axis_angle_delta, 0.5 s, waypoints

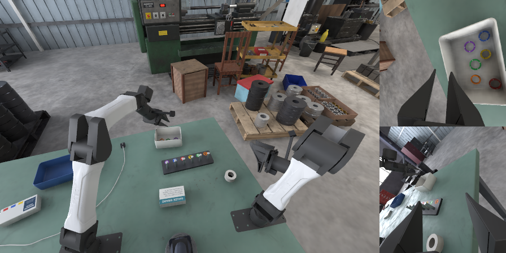R 305 -373 990, 76 61 -20, 44 -73 -53, 75. L 534 7 962, 32 -40 -86, -75 45 -49, 24. Camera -79 -14 1510, 72 -12 -69, -16 -99 0

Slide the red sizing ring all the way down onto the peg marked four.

left position: -2.3 2.6 -0.8; rotation: 0.67 -0.39 -0.63 30.7; gripper: 2.4
